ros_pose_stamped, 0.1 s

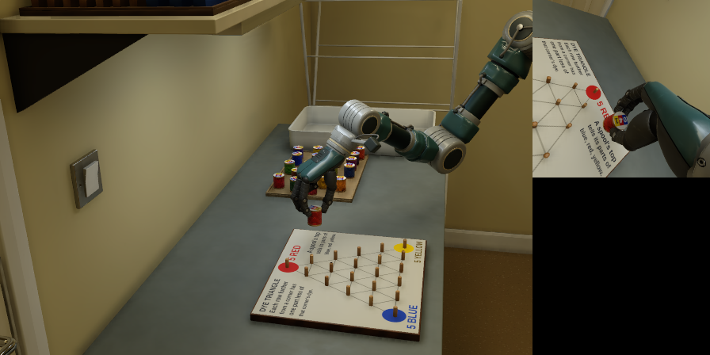R 624 -359 118, 4 -3 -100, 91 -41 4, 25, tips 15 27 124, 24 67 125, 6 68 125, -10 43 56, -22 42 51. Base. Camera 1589 512 708, -64 -68 -37, -72 69 -4
pose: {position: {x: 0.6242, y: -0.3592, z: 0.1183}, orientation: {x: 0.841, y: 0.541, z: 0.008, w: 0.021}}
gripper: {position: 0.0248}
thumb: {thumb_x: 0.0151, thumb_y: 0.0273, thumb_z: 0.1240}
index: {index_x: 0.0237, index_y: 0.0665, index_z: 0.1251}
middle: {middle_x: 0.0065, middle_y: 0.0677, middle_z: 0.1250}
ring: {ring_x: -0.0101, ring_y: 0.0426, ring_z: 0.0559}
little: {little_x: -0.0218, little_y: 0.0415, little_z: 0.0510}
base: {forward: 0.0000, left: 0.0000, turn_left: 0.000}

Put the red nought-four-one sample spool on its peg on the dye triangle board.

pose: {position: {x: 0.6653, y: -0.3330, z: 0.1171}, orientation: {x: 0.798, y: 0.602, z: 0.013, w: 0.021}}
gripper: {position: 0.0104}
thumb: {thumb_x: 0.0161, thumb_y: 0.0400, thumb_z: 0.1209}
index: {index_x: 0.0228, index_y: 0.0607, index_z: 0.1237}
middle: {middle_x: 0.0063, middle_y: 0.0608, middle_z: 0.1229}
ring: {ring_x: -0.0102, ring_y: 0.0428, ring_z: 0.0555}
little: {little_x: -0.0212, little_y: 0.0408, little_z: 0.0513}
base: {forward: 0.0001, left: 0.0001, turn_left: 0.000}
